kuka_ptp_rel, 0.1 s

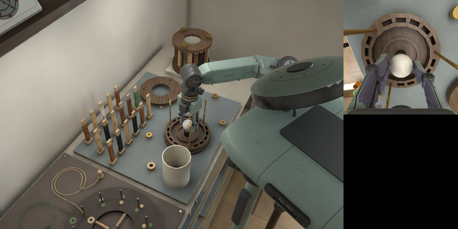R joints 72 113 -63 134 -55 92 143, 518 25 962, 0 1 -100, 97 26 1, 48. Torso joints 601. Base. Camera -141 603 1916, 56 -42 -72, -60 -80 0

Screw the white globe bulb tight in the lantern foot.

GRIP(55.8)
